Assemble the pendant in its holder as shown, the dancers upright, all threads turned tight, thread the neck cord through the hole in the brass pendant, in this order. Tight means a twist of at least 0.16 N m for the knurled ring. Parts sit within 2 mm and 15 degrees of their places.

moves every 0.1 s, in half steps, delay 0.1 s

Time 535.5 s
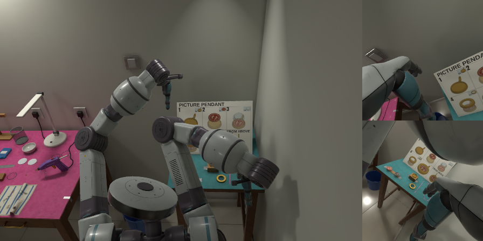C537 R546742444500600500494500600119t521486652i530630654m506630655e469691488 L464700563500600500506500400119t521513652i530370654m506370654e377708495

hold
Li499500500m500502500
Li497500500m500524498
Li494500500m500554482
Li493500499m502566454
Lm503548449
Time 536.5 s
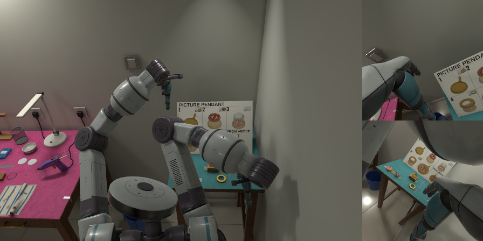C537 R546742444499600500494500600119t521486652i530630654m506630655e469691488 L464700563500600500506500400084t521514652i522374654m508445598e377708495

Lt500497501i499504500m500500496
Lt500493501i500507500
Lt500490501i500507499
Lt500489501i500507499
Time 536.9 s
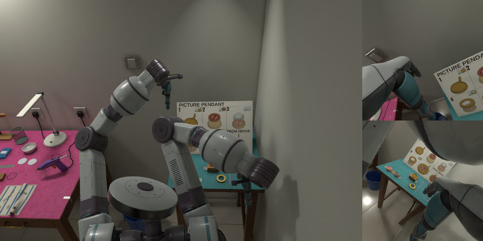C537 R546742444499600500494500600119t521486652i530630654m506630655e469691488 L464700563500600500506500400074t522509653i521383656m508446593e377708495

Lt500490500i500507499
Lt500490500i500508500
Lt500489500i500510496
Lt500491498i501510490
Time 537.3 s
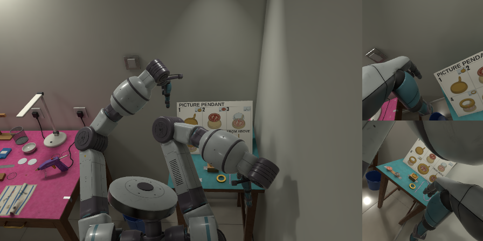C537 R546742444499600500494500600119t521486652i530630654m506630655e469691488 L464700563500600500506500400056t522495653i521393654m508446593e377708495

Lt500490492i502510485
Lt502490486i503509485
Lt502490483i502509491
Lt502493487i501504496
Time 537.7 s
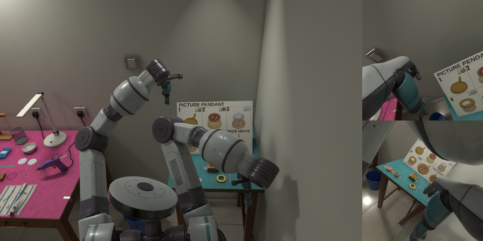C537 R546742444499600500494500600119t521486652i530630654m506630655e469691488 L464700563500600500506500400034t523481643i524408637m508446593e377708495

Lt500494493i500503499
Lt500496498i500503500
hold
Lt500498500
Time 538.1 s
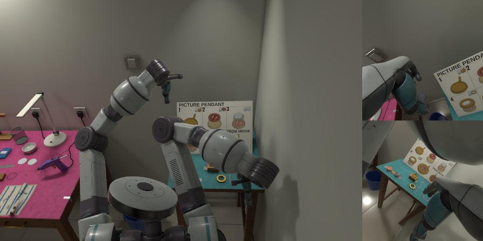C537 R546742444499600500494500600119t521486652i530630654m506630655e469691488 L464700563500600500506500400025t524474633i525412635m508446593e377708495

Lt500497500
Lt500499499i500502499m500500499
Lt501497499i501504499m500500497
Lt500499500i500499500m501500500
Li500498500m500500501
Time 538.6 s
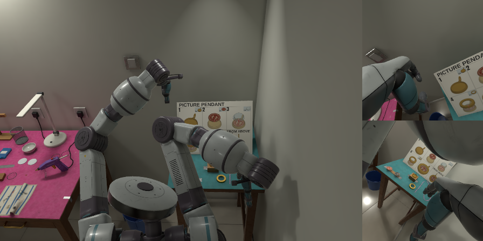C537 R546742444499600500494500600119t521486652i530630654m506630655e469691488 L464700563500600500506500400020t524471633i526416635m508446591e377708495

hold
hold
hold
R500496500 L500494500
R501488498e503492500 L500484497e510504506
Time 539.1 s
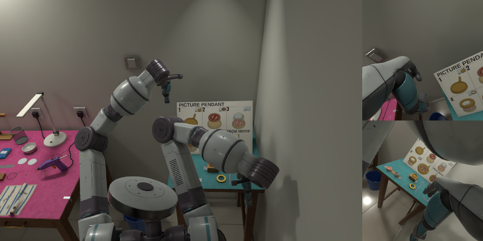C537 R546742444499600500494500600119t521486652i530630654m506630655e469691488 L464700563500600500506500400021t524471633i525413635m508446593e377708495

R500474497e503480497 L501472496e519502509
R501462496e498466493 L501462496e520492507
R501454496e495458488 L500452497502500501500e520478501
R501444498e492454485 L500442497e524470497
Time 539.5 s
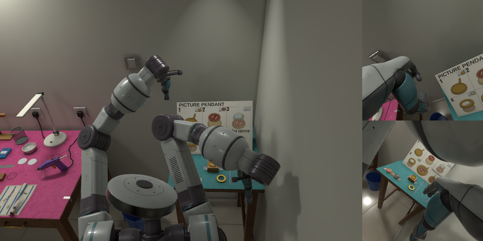C537 R546736444499600500494500600119t521486652i530630654m506630655e469688487 L464693562501600500506500400021t524471633i525413635m508446593e380707496

R500440500e492452485 L500438497e525464495
R500442500e492454485 L501444498e521462494
R500448500e493454486 L500450500e517462493
R500452500e494456489 L500452500e515462492
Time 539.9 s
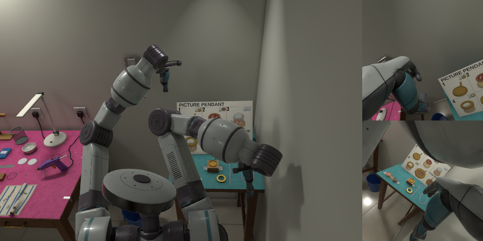C537 R546725444499600500494500600119t521486652i530630654m506630655e467678485 L464681562501600500506500400021t524471633i525413635m508446593e385700495

R500454500503500500500e494456489 L499452502e512462492
R500454500e494458489 L500454500e512462492
R500458500e492462491 L502458501e511466494
R499458502e492464491 L502458501e512466495
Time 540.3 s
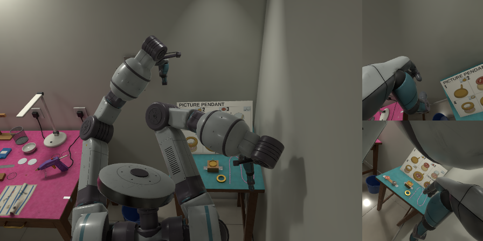C537 R546715444499600500494499600119t521486652i530630654m506630655e466670482 L464671562500600500506500400021t524471633i525413635m508446593e388692494

R499458502e492462491 L500458503e512466495
R499456502e492462491 L499458502e511464494
R500458500e492462491 L499460502e511468494
R500460500e494464492 L500460500e512468495
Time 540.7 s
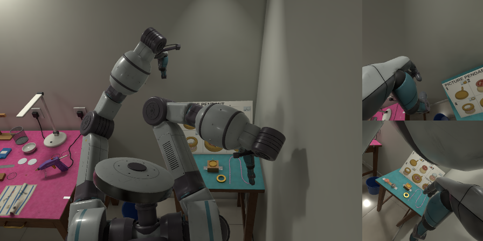C537 R546706444499600501494499600119t521486652i530630654m506630655e464662480 L464663562500600500506500400021t524471633i525413635m508446593e390685492

R500460500e494464492 L502460501e514470496
R502458501e494464492 L502460501e515470495
R500462503e494468495 L500462503e514472496
R499464502e494468495 L499466502e515476497
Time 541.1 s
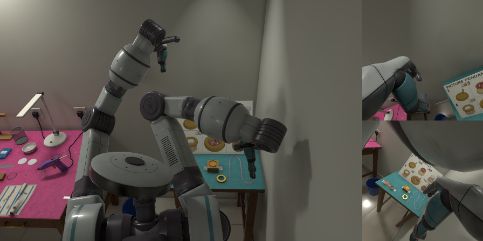C537 R546698444500600501494499600119t521486652i530630654m506630655e463655479 L464655562500600501506500400021t524471633i525413635m508446593e393679491

R499468502498500499500e494468495 L500470503e514478499
R500474500e495472496 L500480503e513488500
R500488503e497486497 Le510496501
hold
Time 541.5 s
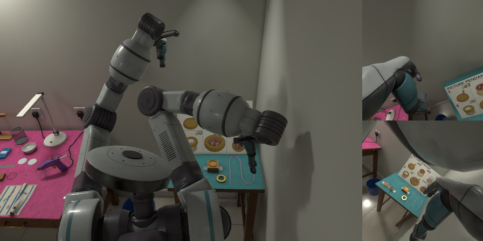C537 R546692444500600500494500600119t521486652i530630654m506630655e462649478 L464649563500600501506501400021t524471633i525413635m508446593e396674491

R499500502499500502500 L500502503
R500496500 L499498502498500499500
hold
L500498497500500500500
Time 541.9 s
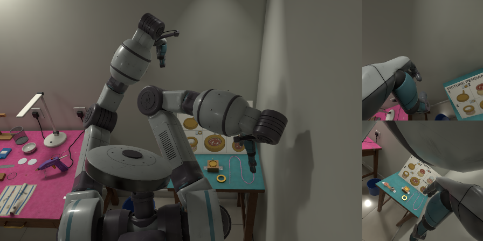C537 R546692445499600499494501600119t521486652i530630654m506630655e462649478 L464650563501600500506500400021t524471633i525413635m508446593e397675491

L501500498
L500512497e490502502
L498528496e476508503
L495550493e453520502
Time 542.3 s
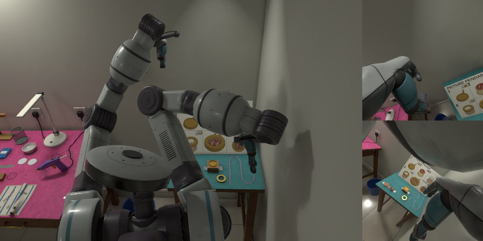C537 R546692444499600499494501600119t521486652i530630654m506630655e462648478 L464651562500600500506500400021t524471633i525413635m508446593e396675491

L496570489e441524502
L495594485e420524497
L494608482500502500500e407522491
L493622481e402508485
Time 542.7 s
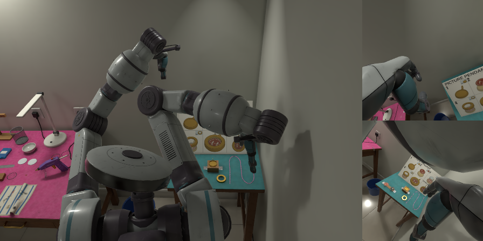C537 R546692444499600499494501600119t521486652i530630654m506630655e462648478 L464667560500600501506501400021t524471633i525413635m508446593e384680491

L494626479498502499500e417520486
L494628479e436546492
L494628479497502497500e453570499
L493628481e459578499
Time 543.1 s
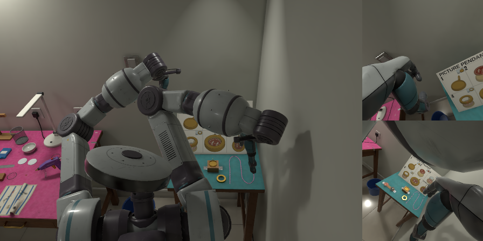C537 R546692444499600499494501600119t521486652i530630654m506630655e462648478 L462692556499600501505501400021t524471633i525413635m508446593e368685489

L494624479498502499500e461578496
L495624475e466574494
L498618469500502500500e470570492
L500612460e469566489
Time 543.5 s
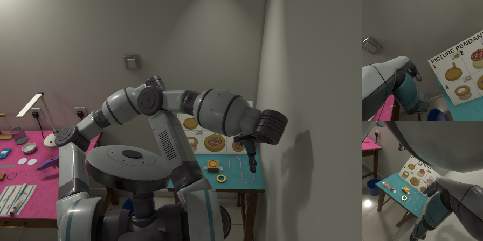C537 R546692444499600499494501600119t521486652i530630654m506630655e462648478 L461717551500600501504501400021t524471633i525413635m508446593e360700488

L505602449e475560489
L507592437499502502500e478554489
L510584427e482550490
L513578421e487546491
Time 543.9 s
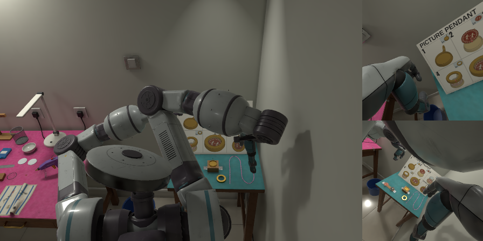C537 R546692444499600499494501600119t521486652i530630654m506630655e462648478 L462737540499600501503501400021t524471633i525413635m508446593e355713486

L514576417498502499500e489546491
L514576417e492548491
L514576417e497546492
L514576417499502502500
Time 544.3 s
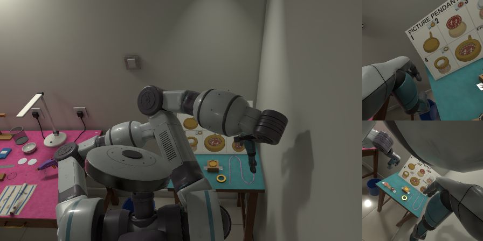C537 R546692444499600499494501600119t521486652i530630654m506630655e462648478 L465753524500600501502501400021t524471633i525413635m508446593e352722484

L514576417
L514574420
L513570424497502500500e508542494
L511558435
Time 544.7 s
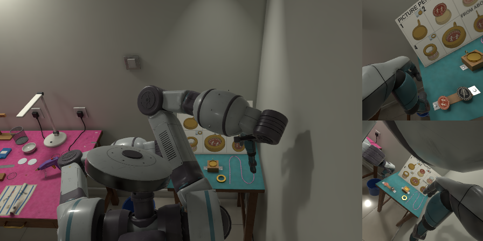C537 R546692444499600499494501600119t521486652i530630654m506630655e462648478 L467768507500600501501501400021t524471633i525413635m508446593e353732483

L508544448
L504532464
L504520480
L502510491
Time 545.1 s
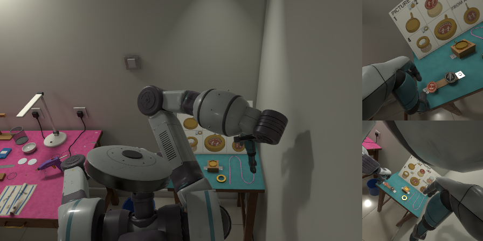C537 R546692444499600499494501600119t521486652i530630654m506630655e462648478 L469776498500600500500500400021t524471633i525413635m508446593e354739482

hold
hold
L506504502
L513510503
L522518505
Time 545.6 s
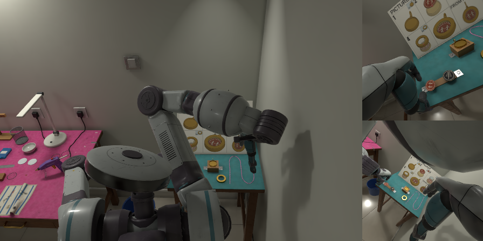C537 R546692444499600499494501600119t521486652i530630654m506630655e462648478 L469777497500600500500500400021t524471633i525413635m508446593e355740482

L525522508
L520524507e516506503
L510522504
L502516501
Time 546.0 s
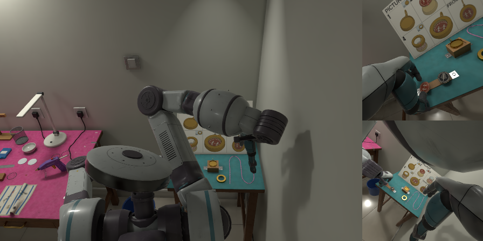C537 R546692444499600499494501600119t521486652i530630654m506630655e462648478 L474781498500600500500500400021t524471633i525413635m508446593e359742482

L500512500
hold
hold
hold
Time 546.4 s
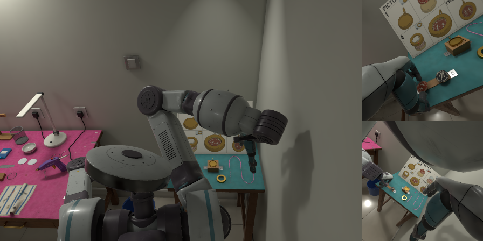C537 R546692444499600499494501600119t521486652i530630654m506630655e462648478 L474784499500600500500500400021t524471633i525413635m508446593e359743482

Lt500498500i500501500
Lt500495500i500505500
hold
Li500505500
Lt500502500i500501500
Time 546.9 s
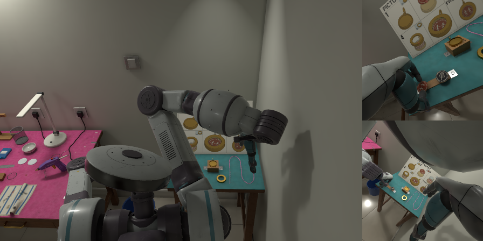C537 R546692444499600499494501600119t521486652i530630654m506630655e462648478 L474784499500600500500500400016t524468634i525416635m508446593e359743482

Lt500499499i500503499m500500498
Lm500501496
L500496500t501496499i501504499
L500490500m500500496
L502480501500502500500m500500496
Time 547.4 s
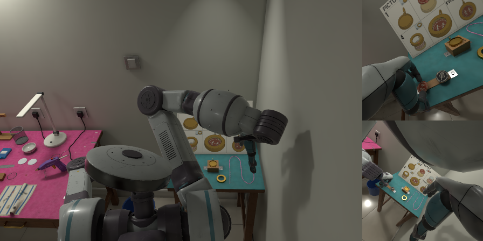C537 R546692444499600499494501600119t521486652i530630654m506630655e462648478 L474784499500600500500500400016t524468634i526417635m508446590e359743482

L506474502500504500500m500500496
L519472511500516500500m500500496
L536472520500528500500e505470512
L556474533500546500500m500499497e507466514
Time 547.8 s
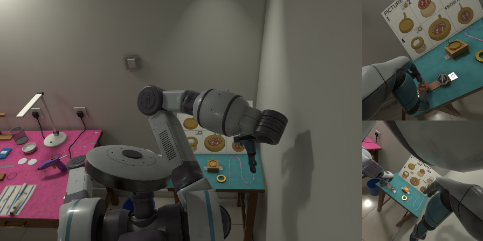C537 R546692444499600499494501600119t521486652i530630654m506630655e462648478 L475780499500600500498500400016t524468634i526417636m508446585e360740483

L574478540500558500500e511466515
L583480545500566500500e517470514
L584480546500568497500e521474513
L586480548500568497500e525478514
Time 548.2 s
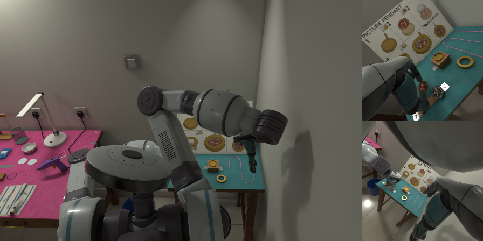C537 R546692444499600499494501600119t521486652i530630654m506630655e462648478 L489774507498600500460499408017t524468634i526417636m508445582e363733486

L586480548498568496500e537476516
L583480545498564496500
L573482541500558494500
L555486531501546496500
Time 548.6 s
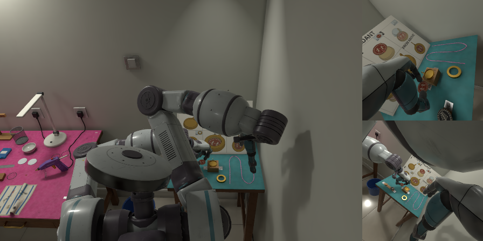C537 R546692444499600499494501600119t521486652i530630654m506630655e462648478 L505770516498600500423498436017t524468634i526417636m508445582e371728490

L537492521500530497500
L519496509500516497500
hold
L499500502
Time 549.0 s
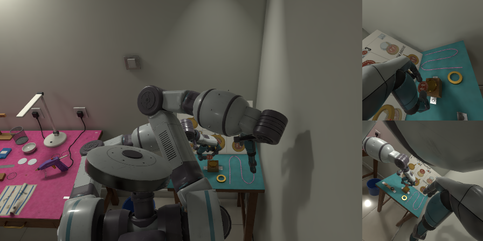C537 R546692444499600499494501600119t521486652i530630654m506630655e462648478 L514768520499600500410499456017t524468634i526417636m508445582e378727491

hold
hold
L504506498500498500500
L508510497500496500500
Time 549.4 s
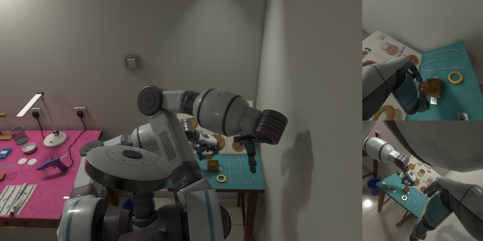C537 R546692444499600499494501600119t521486652i530630654m506630655e462648478 L514768520500600500410500456017t524468634i526417636m508445582e377727491

L514518493500496500500
L516524490500494500500
L518528489500494500500
L515526492500494500500e513508500
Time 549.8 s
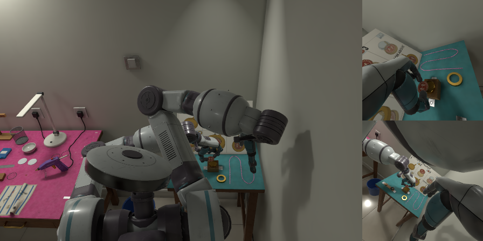C537 R546692444499600499494501600119t521486652i530630654m506630655e462648478 L516771520500600500411500454017t524468634i526417636m508445582e379729491

L510522495
L504518498
L501512498
L500506500
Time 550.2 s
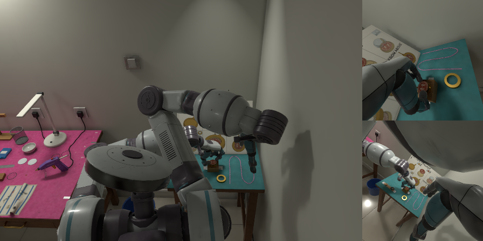C537 R546692444499600499494501600119t521486652i530630654m506630655e462648478 L518776518500600500413500451017t524468634i526417636m508445582e381731491

L500502500
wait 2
Lt500498499i500502499
Lt500500499i500501500
Lt500501500i500499500
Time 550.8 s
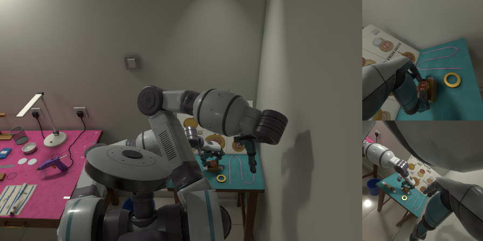C537 R546692444499600499494501600119t521486652i530630654m506630655e462648478 L518777518500600500413500451017t524468634i526417635m508445582e381732491

hold
Lt500502500i500498500
Lt500502500i500497500
Li499496500
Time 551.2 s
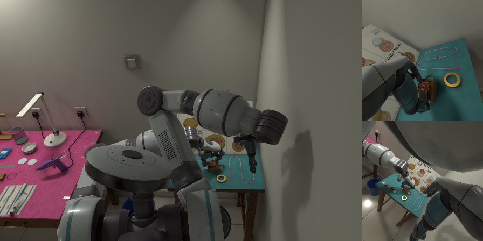C537 R546692444499600499494501600119t521486652i530630654m506630655e462648478 L518777518500600500413500451019t524470634i526416635m508445582e381732491

Lm500500503
L500496500m500501507
L500492500m500500507
L500482500m500500507
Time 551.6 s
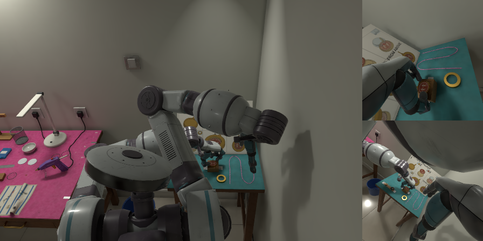C537 R546692444499600499494501600119t521486652i530630654m506630655e462648478 L518777518500600500413500451021t524471634i525413635m508446587e381732491

L500472500
L499458504t500499500m500500503
L494446513501500498500
L486432525503500497500m500500501e483462504
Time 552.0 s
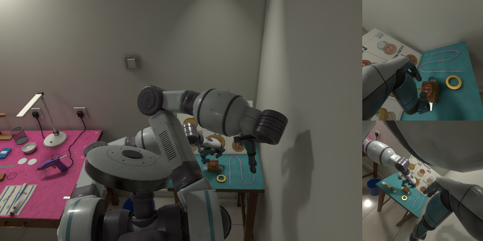C537 R546692444499600499494501600119t521486652i530630654m506630655e462648478 L518770519500600500413500451021t524471634i525413635m508446592e381729492

L474422539504502495500e476458503
L467414551504502493500e470458501
L462408560505504491500
L461404564505504491500
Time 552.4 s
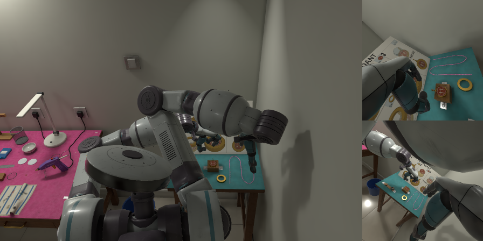C537 R546692444499600499494501600119t521486652i530630654m506630655e462648478 L513754527504600503412505452021t524470634i525413635m508446593e377721492

L460404568505504491500
L461408570504502490500
L459414575504502490500e483470498
L457420584506504490500e486472498
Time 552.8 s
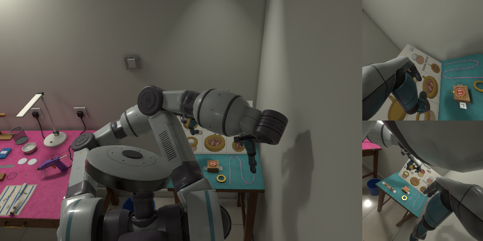C537 R546692444499600499494501600119t521486652i530630654m506630655e462648478 L506735541511599506412512454021t524470634i525413635m508446593e372715492

L458428591506504490500e493478499
L457436595506502490500e502484501
L458440598504502490500e510486504
L458440601506504490500e513484503
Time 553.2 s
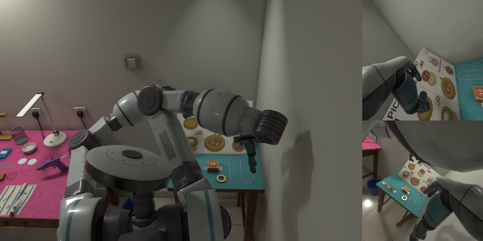C537 R546692444499600499494501600119t521486652i530630654m506630655e462648478 L498723557517598508412519457021t524470634i525413635m508446593e370710492

L459442599506504490500
L460446592506502490500
L464452582505502491500
L474462564
